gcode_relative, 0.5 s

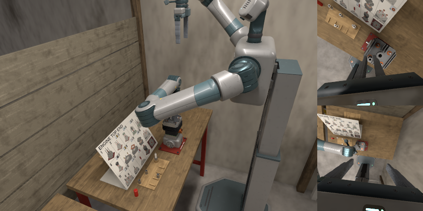R 438 -61 705, 0 0 -100, 0 -100 0, 128. L 436 100 242, 0 0 -100, 66 -75 0, 23. Base. Camera 50 1110 977, 38 -78 -50, -91 -40 -6

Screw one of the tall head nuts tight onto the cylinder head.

T2 G91 G1 X-0.3 Y0.2 Z-0.6 A-0.1 B0.1 C0.1 S0.1
